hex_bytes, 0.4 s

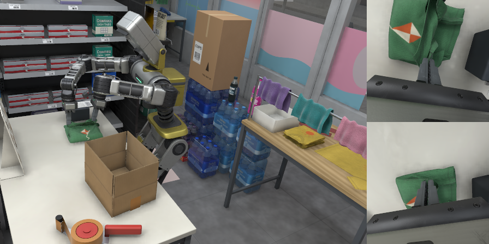R -507 887 1572, 1 100 -9, -46 9 88, 4. L -392 888 1640, -19 96 -19, -46 8 88, 3. Base. Camera 956, 5 46 89, 99 -12 0

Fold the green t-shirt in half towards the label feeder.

7E89479528318077FFF1379895B93F8337EF80CF49800800800
